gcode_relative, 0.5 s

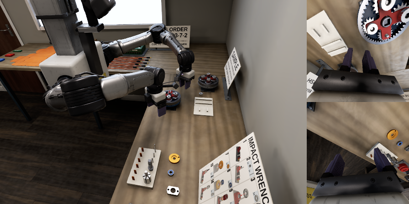R 447 -129 181, 0 0 -100, 71 -70 -1, 79. L 554 171 123, 0 0 -100, -85 53 0, 29. Base. Camera 623 -770 727, -22 76 -61, 97 22 -8

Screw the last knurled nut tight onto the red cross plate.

T2 G91 G1 X83.5 Y66.2 Z-47.1 A0.0 B0.1 C43.5 S32.8
